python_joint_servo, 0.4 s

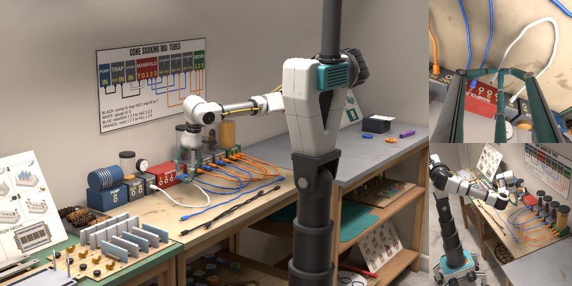R joints 62 29 -82 101 55 -86 -17, 598 -66 905, 18 -1 -98, 4 100 -1, 3, tips 0 -16 200, 2 0 200, -5 3 201. Torso joints 477. Base. Camera -890 1451 1634, 64 -72 -26, -75 -66 0
arm.servo_j([1.085, 0.508, -1.436, 1.757, 0.954, -1.495, -0.291])
arm.gripper.move(0.003)
arm.move_thumb(0.000, -0.016, 0.200)
arm.move_index(0.002, 0.000, 0.200)
arm.move_middle(-0.005, 0.003, 0.201)
torso.move(0.477)
base.move(0.000, 0.000, 0.000)

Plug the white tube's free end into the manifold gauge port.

arm.servo_j([1.094, 0.445, -1.453, 1.593, 0.956, -1.405, -0.457])
arm.gripper.move(0.005)
arm.move_thumb(0.000, -0.008, 0.197)
arm.move_index(-0.010, -0.005, 0.195)
arm.move_middle(0.007, -0.004, 0.195)
